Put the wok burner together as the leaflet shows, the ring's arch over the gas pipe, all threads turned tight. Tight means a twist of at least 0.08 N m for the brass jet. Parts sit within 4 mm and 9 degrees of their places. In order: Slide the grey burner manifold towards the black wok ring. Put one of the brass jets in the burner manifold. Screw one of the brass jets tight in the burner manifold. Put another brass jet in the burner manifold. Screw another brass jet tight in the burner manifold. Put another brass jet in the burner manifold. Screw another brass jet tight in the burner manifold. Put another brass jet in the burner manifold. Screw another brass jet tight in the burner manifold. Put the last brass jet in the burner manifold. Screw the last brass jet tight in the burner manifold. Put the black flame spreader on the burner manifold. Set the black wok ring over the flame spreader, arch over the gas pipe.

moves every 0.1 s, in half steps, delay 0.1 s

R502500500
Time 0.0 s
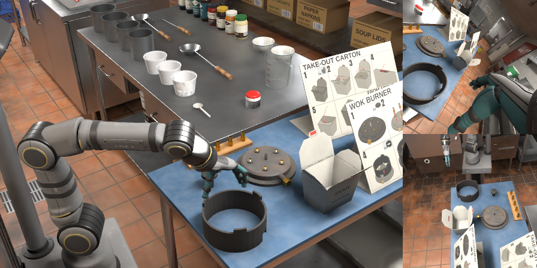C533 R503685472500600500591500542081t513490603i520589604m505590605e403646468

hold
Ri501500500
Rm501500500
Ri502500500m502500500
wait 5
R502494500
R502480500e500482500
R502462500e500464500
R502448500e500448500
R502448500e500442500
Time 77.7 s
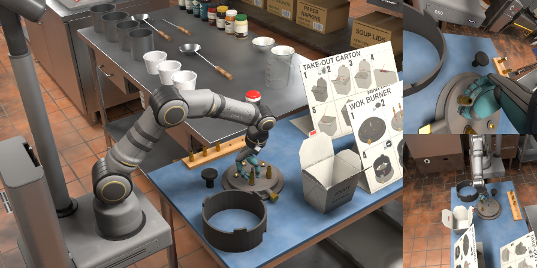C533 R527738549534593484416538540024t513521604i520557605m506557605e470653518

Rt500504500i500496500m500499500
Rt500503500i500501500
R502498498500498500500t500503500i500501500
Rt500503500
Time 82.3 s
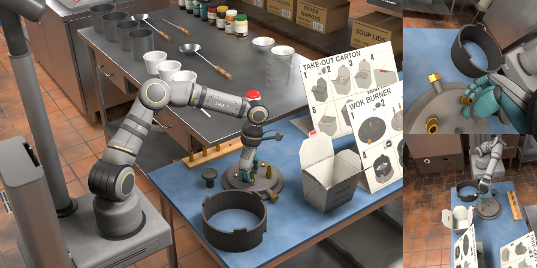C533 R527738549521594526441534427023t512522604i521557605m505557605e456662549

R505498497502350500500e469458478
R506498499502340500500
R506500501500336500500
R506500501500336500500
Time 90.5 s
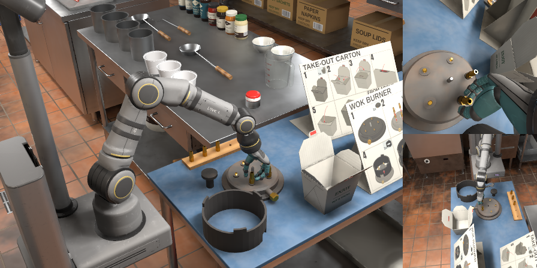C533 R527738549464593493592537516024t513521604i520558606m506557605e455646527

R497498505500336500500
R497498505500336502500
R495498503500336502500e541520481
R494498501500334502500
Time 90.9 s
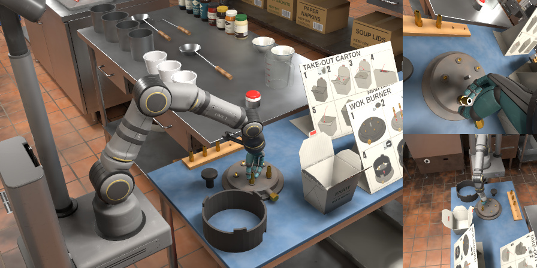C533 R527738549482593468547537580024t513521604i520558606m506557605e460647520

R494498499502334500500
R495500497500336500500
R495500495500336500500
R497500495500340500500
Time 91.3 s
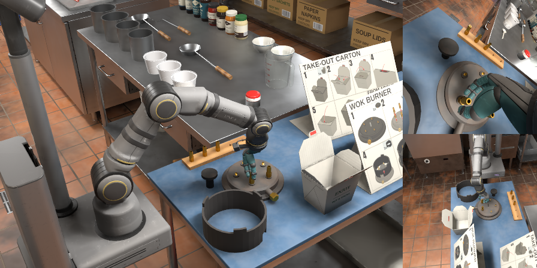C533 R527738549509593464478537590024t513521604i520558606m506557605e466650518

R497500495500358500500
R499500494500382500500t500502501i500496500m500497500
R499498496500420500500t500504501i500494500m500494500
R500498498500454500500t500505500i500494500
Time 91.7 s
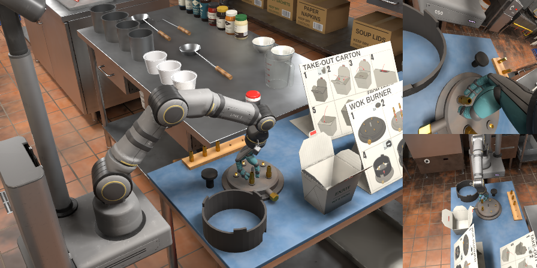C533 R527738549534593484416538540023t513521604i520557606m506557606e470653518

R500500500500478500500t500506500i500493500m500499500
Rt500507499i500493499m500500499
Ri500498499
Rt500502499i499496499m500498499
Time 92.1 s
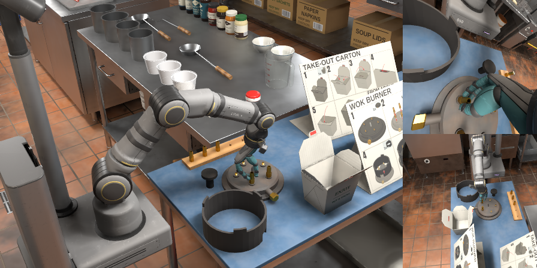C533 R527738549537593492410537522013t513527605i521551606m506554606e470653518

Rt501505498i499494498m500496499
Rt501507498i499493498m500494499
R502500500500506500500t501508498
R504500499498528500500
R504500499498558500500t501510497i498494498m499495498
R506500501498596500500i498493498m499494498
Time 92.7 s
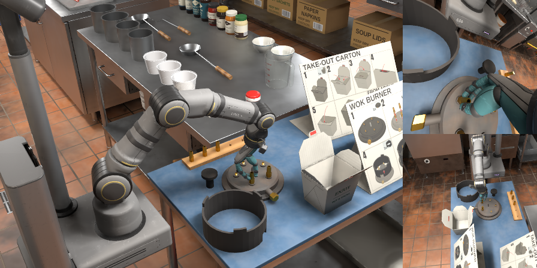C533 R526738549536593491410537524012t513528604i521550606m506553606e470654518

R507500503500628500500t502511497
R509500502500650500500
R511500502500662500500
R510500500502666500500
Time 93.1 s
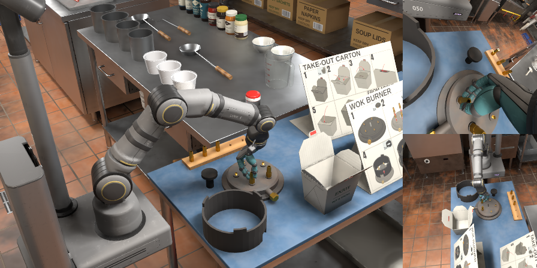C533 R527738549525593472437537568011t513528604i520550606m505553606e469652518

R510500498502668500500
R509500496502666500500e457474517
R509500496502666500500
R509500494502666500500
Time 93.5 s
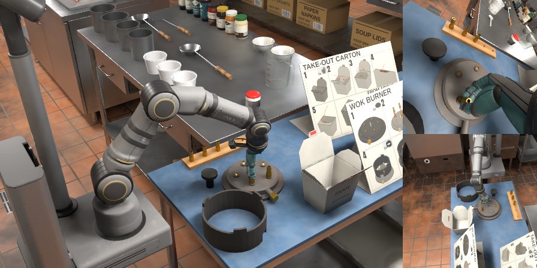C533 R527738549499593463501537593011t513528604i521550606m505553606e464649519

R507500492502666498500
R506500491500666498500
R504500491500666498500t501509497i499494498
R502500491500666498500t501510497i498493498m500494497
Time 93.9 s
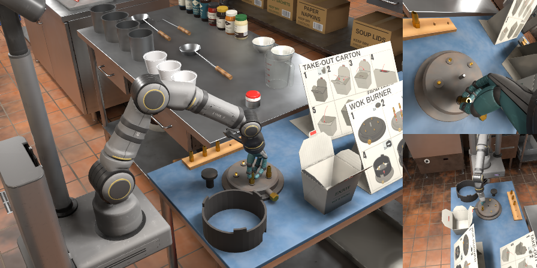C533 R527738549469593480578536552011t513528605i521550606m505553606e457646523

R500500492500666498500
R498500492500666498500
R498500492498666498500e479530574
R496500493498664498500e485538575
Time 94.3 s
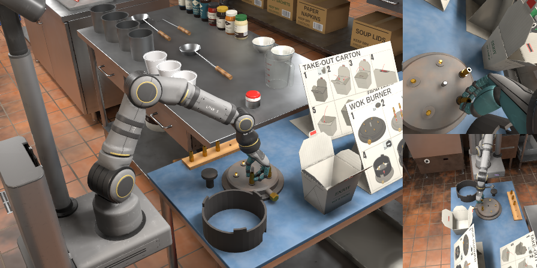C533 R527738549465593507592536484011t513528604i520550606m505553605e452647531

R497500495498664498500
R495500497498664498500
R496500499498666500500
R494500499498666500500
